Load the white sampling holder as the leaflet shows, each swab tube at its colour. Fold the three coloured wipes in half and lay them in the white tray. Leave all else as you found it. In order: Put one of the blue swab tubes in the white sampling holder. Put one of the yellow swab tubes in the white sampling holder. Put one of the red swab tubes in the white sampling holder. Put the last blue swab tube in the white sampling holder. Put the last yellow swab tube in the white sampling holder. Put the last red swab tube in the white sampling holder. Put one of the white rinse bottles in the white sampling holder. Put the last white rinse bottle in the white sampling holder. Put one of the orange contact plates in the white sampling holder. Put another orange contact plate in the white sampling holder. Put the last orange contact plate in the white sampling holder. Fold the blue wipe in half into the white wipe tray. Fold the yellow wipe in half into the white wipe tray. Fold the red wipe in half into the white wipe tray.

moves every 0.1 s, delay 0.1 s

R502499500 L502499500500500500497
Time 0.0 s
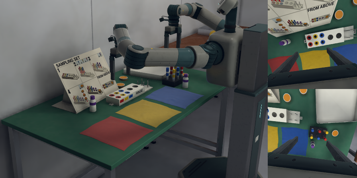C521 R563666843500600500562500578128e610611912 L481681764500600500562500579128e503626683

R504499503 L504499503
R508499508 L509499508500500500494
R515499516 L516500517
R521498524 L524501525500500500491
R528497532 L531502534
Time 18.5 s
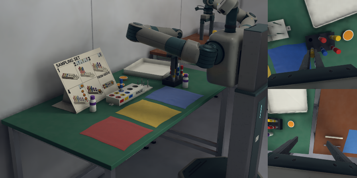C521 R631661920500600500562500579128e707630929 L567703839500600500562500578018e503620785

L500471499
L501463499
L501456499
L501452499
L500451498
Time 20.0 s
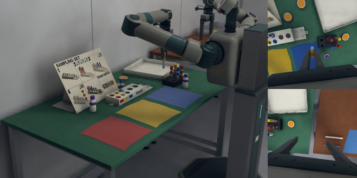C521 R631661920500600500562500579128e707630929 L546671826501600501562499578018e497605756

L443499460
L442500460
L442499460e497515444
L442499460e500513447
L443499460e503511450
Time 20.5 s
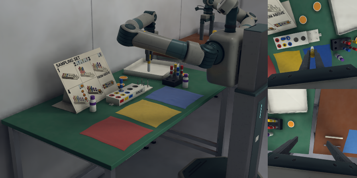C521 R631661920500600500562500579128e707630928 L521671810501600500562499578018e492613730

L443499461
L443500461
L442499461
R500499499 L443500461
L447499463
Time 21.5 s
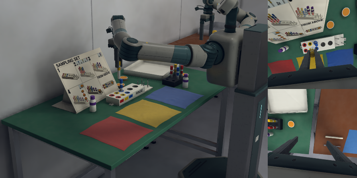C521 R631661920500600500562500579128e707630929 L477673781501600500562500578018e496623700

L498536497
L501536499
L501530500
L501523500
L501513499
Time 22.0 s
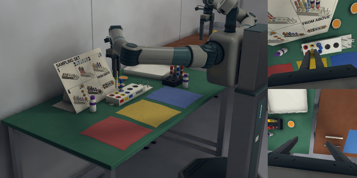C521 R631661920500600500562500579128e707630929 L474687780500600499562500578018e495629698

L501506499
hold
hold
hold
L500503499
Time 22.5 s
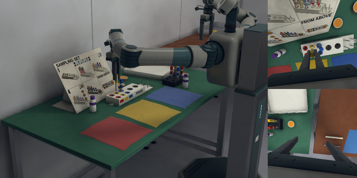C521 R631661920500600500562500579128e707630929 L474691780500600500562500578018e495630697

L500506499
L500510499
L500512499
L501514499
L501515499e500503499
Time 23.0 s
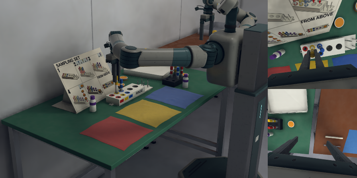C521 R631661920500600500562500579128e707630929 L474695779500600499562500578018e495632697

L501516499
L501515500
L501514500
L501512500
L500508500
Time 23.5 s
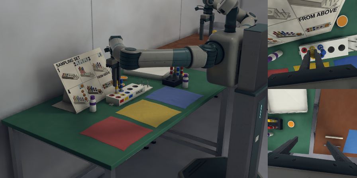C521 R631661920500600500562500579128e707630929 L474701779500600499562500578018e495633697

hold
hold
hold
L501501499501500500518
hold
hold
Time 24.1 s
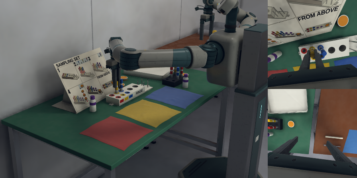C521 R631661920500600500562500579128e707630929 L474703780500600500562500578023e495634697

hold
L501497499
L501493499
L500488500
L500480500
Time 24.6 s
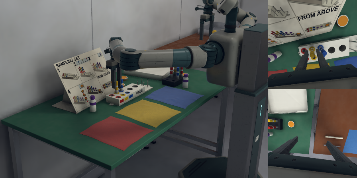C521 R631661920500600500562500579128e707630929 L474703779500600500562500578036e495634697

L501474500
L501470499
L501470499
L501475499
L500481500
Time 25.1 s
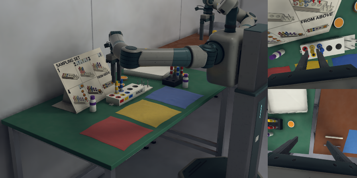C521 R631661920500600500562500579128e707630929 L474693779500600500562500578036e496631697

hold
L501495499
L501498499
hold
hold
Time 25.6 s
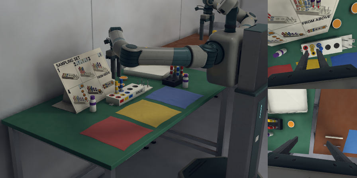C521 R631661920500600500562500579128e707630929 L474688779500600500562500578036e496630697

L506499504
L513499510e497495510
L523499519
L531498526
L540498534
L546497539
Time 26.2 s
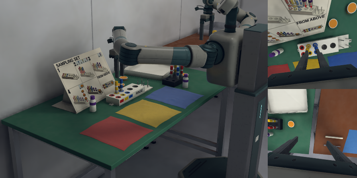C521 R631661920500600500562500579128e707630929 L480688785500600500562500578036e495628701

L551497544e490490544
L553497545500500500500e491488549
L554497546e492489552
L554498545e494490556
L554498545e496492558
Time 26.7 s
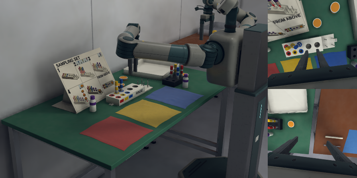C521 R631661920500600500562500579128e707630929 L501687803499600500562501578036e491624718

L554498546e499490561
L554497546
L554497546
L554497545
L554498545
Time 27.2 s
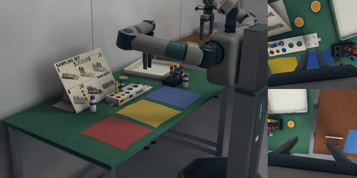C521 R631661920500600500562500579128e707630929 L524686822499600500562501579036e491620744

L554498545
L553498545e520492565
L553497545e524491564
L552497543
L547498539
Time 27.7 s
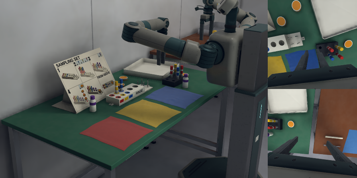C521 R631661920500600500562500579128e707630929 L547686842499600500562501579036e498616772

L541500534
L531507526
L523515518
L513523510
L506528504
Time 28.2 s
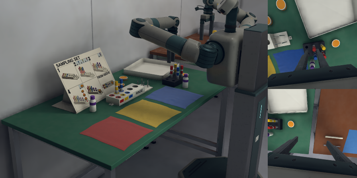C521 R631661920500600500562500579128e707630929 L563687856499600500562501579036e508616791

L502531500
L500530498
L500526498
L500521498e499512502
L500512499500500500500
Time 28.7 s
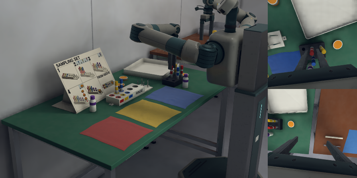C521 R631661920500600500562500579128e707630929 L565700857500600500562500578036e508624794

hold
L500501499
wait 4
L500499499500500500494
hold
hold
hold
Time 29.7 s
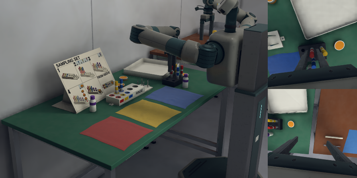C521 R631661920500600500562500579128e707630929 L564703857500600500562500578036e508625794

hold
L501499499500500500494
hold
L501499499500500500494
L500499498
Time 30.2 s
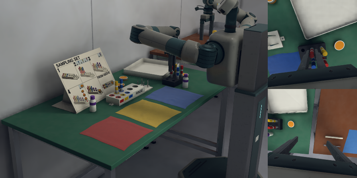C521 R631661920500600500562500579128e707630929 L564703857500600500562501578024e508625794

L500499498501500500494
hold
L500499499500500500494
hold
L500499499500500500500
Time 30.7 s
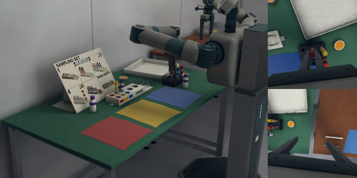C521 R631661920500600500562500579128e707630929 L564703857500600500562500578018e508625794

hold
hold
hold
hold
L500492499
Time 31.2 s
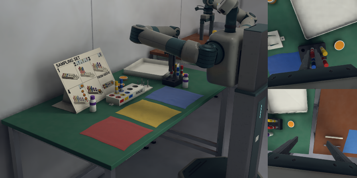C521 R631661920500600500562500579128e707630929 L564703857500600500562500578018e508625794

L500484499
L500472499
L501464498
L501456499
L501453498
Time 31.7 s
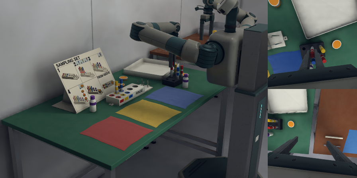C521 R631661920500600500562500579128e707630929 L564694857500600500562500578018e508621793

L500452499
L499453497e506472495
L494457494
L488464487
L479477479
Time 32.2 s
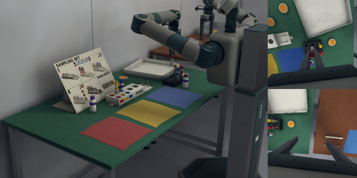C521 R631661920500600500562500579128e707630929 L563674856500600500562500578018e510608789

L470488471
L462496464
L456498458
L453499454
L451499452e478508442
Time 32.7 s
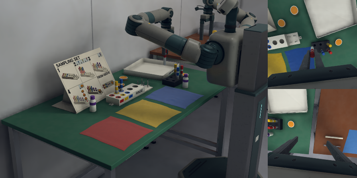C521 R631661920500600500562500579128e707630929 L547671841500600500562500578018e500609770

L450499452e481508440
L450499452e484509439
L450499453e487511440
L450500453e490512441
L450499453
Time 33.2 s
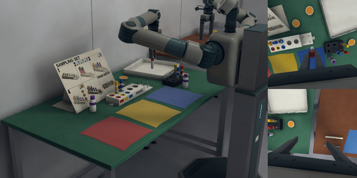C521 R631661920500600500562500579128e707630929 L525671822500600500562500578018e493613744

L450499452
L450499452
L450499452
L450500452
L450500452e506510452
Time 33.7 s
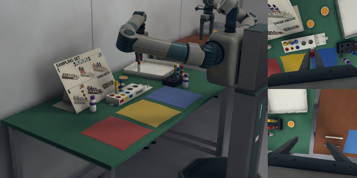C521 R631661920500600500562500579128e707630929 L506671805500600500562500578018e491618724

L450500453
L450499453
L450499453
L451499453
L455499456
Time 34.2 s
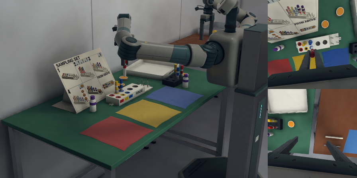C521 R631661920500600500562500579128e707630928 L484671785501600500562499578018e494623705

L460501461
L467508468e506506482
L475516476
L485526485
L493533492
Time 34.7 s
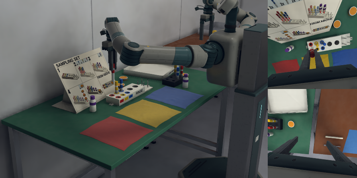C521 R631661920500600500562500579128e707630929 L469674772500600500562500578018e497626694

L498537497
L500536499
L501530500
L501522500
L501512499
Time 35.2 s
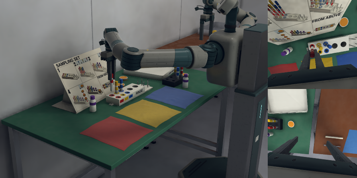C521 R631661920500600500562500579128e707630929 L468689770500600500562500578018e498632692

hold
hold
hold
L501503500
L501507500
L501511499
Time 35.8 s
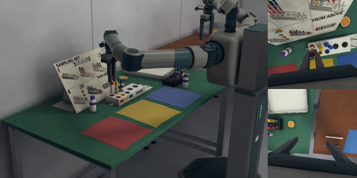C521 R631661920500600500562500579128e707630929 L468691770500600500562500578018e498633691

L500512499
L500514499
L501515500
L501516500e500501500
L501516499e500501500
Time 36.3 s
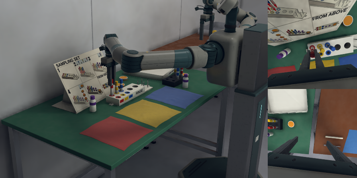C521 R631661920500600500562500579128e707630929 L467697770500600500562500578018e498635691

L501514499e500502500
L501511499
L501507500
hold
hold
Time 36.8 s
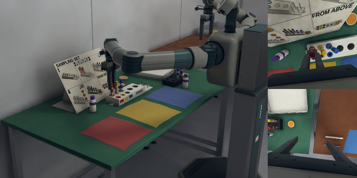C521 R631661920500600500562500579128e707630929 L468703770500600500562500578018e498636691

L500500499500500500518
hold
hold
hold
L501498500
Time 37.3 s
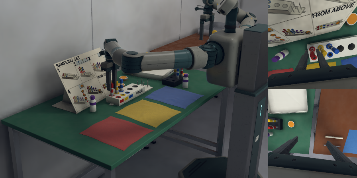C521 R631661920500600500562500579128e707630929 L467703770500600500562500578036e498636691

L501494500
L501488500
L501480500
L501473499
L501470499
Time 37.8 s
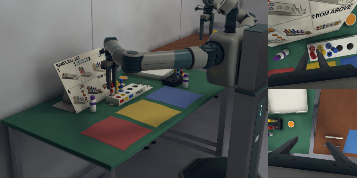C521 R631661920500600500562500579128e707630929 L467699770500600500562500578036e498635691

L501471499
L501475500
L501482500
L501489499
hold
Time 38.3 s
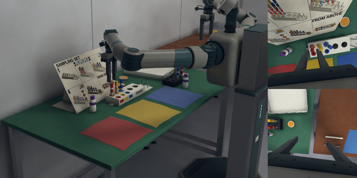C521 R631661920500600500562500579128e707630929 L468689770500600500562500578036e498632691

hold
hold
L506499504
L512499509
L522499516
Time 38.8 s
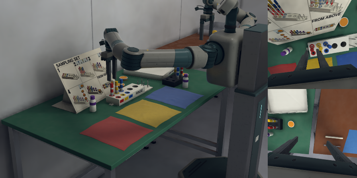C521 R631661920500600500562500579128e707630929 L468688771500600500562500578036e498632692

L530498521
L539498528e493495518
L546498534e491493524
L551498537e490492529
L554498539e489493535
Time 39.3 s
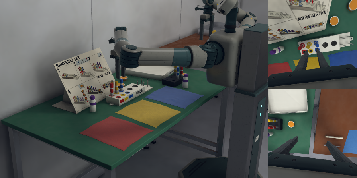C521 R631661920500600500562500579128e707630929 L483688782499600500562501578036e496631697

L554498539e489493539
L554497540e489493542
L554497540e490492545
L555498539e492490550
L554498539
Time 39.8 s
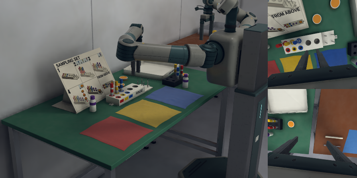C521 R631661920500600500562500579128e707630929 L505687799499600500562501579036e491627713

L554498539
L554497540
L554498539
L554498539
L554498539
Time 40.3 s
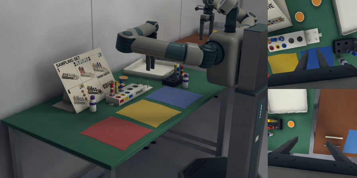C521 R631661920500600500562500579128e707630929 L528686815499600499562501579036e490623737

L554497540e511489564
L554497539
L554497539
L554498538
L552498538
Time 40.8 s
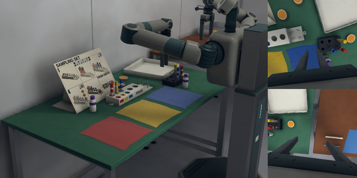C521 R631661920500600500562500579128e707630929 L551686832500600499562501579036e496618765

L550498536
L545499532
L538502527
L528509519
L518518512
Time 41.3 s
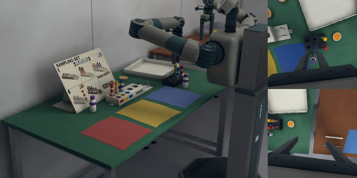C521 R631661920500600500562500579128e707630929 L571686847500600499562501578036e507616789

L509525505
L504528501
L501529500
L501529499
L500525499e499515503
